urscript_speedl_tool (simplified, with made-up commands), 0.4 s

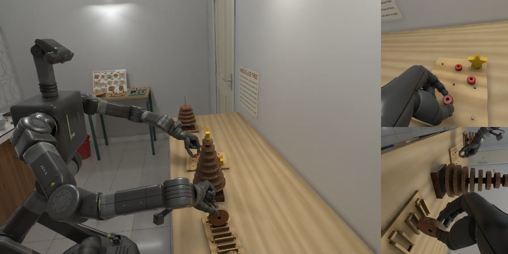R 46 532 643, 66 74 11, -16 0 99, 8, tips 15 34 124, 24 56 125, 7 56 125, -10 40 59, -21 40 54. L -9 575 1123, 24 91 -33, -82 0 -57, 9, tips 15 -30 124, 15 -63 125, 6 -44 65, -10 -42 58, -22 -41 53. Base. Camera 628, -2 35 94, 100 6 0

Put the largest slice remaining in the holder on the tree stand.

right: speedl(in_tool([-0.142, 0.000, -0.161, 0.00, 0.00, 0.00]), a=5)
right: rq_move(255)
right: set_thumb([0.000, 0.000, 0.000])
right: set_index([0.000, 0.000, 0.000])
right: set_middle([0.000, 0.000, 0.000])
right: set_ring([-0.002, 0.004, -0.004])
right: set_little([-0.001, 0.002, -0.003])
left: speedl(in_tool([0.075, -0.001, -0.183, -0.02, 0.00, 0.04]), a=5)
left: rq_move(255)
left: set_thumb([0.003, 0.000, -0.002])
left: set_index([0.002, 0.003, -0.001])
left: set_middle([0.000, 0.000, 0.000])
left: set_ring([0.000, 0.001, 0.003])
left: set_little([0.001, 0.002, 0.005])
set_base([0.000, 0.000, 0.000])
